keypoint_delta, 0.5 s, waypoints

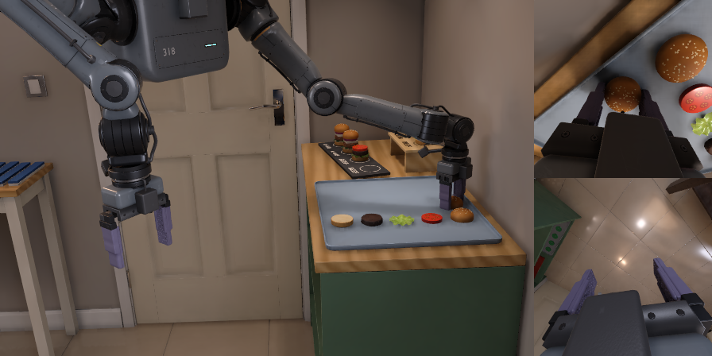R -243 415 865, 0 100 0, -64 0 -77, 94. L 478 583 1408, 0 100 0, -75 0 -66, 56. Base. Camera 1460, -2 33 95, 100 6 0

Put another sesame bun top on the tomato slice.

R500500500 L500472500504500503496500496 B500500500
